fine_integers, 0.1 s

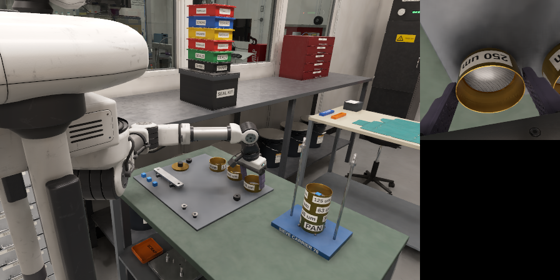R 860 10 883, 26 -2 -97, 8 100 0, 78. Base. Camera 8 -515 1440, 69 62 -37, 68 -73 4
86007,952,88290,1119,28783,-144,7764,0,0,0

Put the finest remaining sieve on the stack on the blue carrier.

85992,954,88299,1119,28784,-140,6527,-3,-3,0
